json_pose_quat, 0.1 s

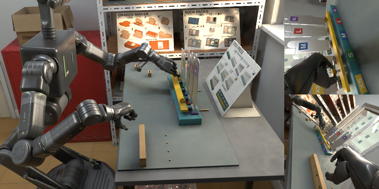R 415 -313 152, 38 24 -89, 51 76 42, 22, tips 15 21 124, 15 73 126, 6 43 74, -10 40 66, -22 39 59. L 607 250 107, 60 44 -67, -60 80 0, 13, tips 15 -26 124, 15 -65 125, 7 -44 66, -10 -42 59, -21 -41 53. Base. Camera 565 -1257 807, -9 87 -48, 100 8 -4
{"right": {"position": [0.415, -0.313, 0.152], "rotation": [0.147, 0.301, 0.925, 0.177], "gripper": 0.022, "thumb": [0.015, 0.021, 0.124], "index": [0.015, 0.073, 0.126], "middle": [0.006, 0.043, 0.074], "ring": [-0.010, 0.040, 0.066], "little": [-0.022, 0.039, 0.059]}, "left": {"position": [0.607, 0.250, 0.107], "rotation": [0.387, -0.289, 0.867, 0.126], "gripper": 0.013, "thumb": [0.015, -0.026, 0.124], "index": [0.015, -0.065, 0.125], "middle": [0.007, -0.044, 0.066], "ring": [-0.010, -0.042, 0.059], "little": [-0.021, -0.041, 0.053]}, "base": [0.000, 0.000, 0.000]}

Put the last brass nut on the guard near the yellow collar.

{"right": {"index": [0.015, 0.072, 0.126], "middle": [0.006, 0.044, 0.075], "ring": [-0.010, 0.041, 0.065], "little": [-0.021, 0.039, 0.059]}, "left": {"position": [0.606, 0.250, 0.103], "gripper": 0.000, "thumb": [0.015, -0.031, 0.123], "index": [0.016, -0.060, 0.124], "middle": [0.006, -0.044, 0.066], "ring": [-0.011, -0.042, 0.058]}}
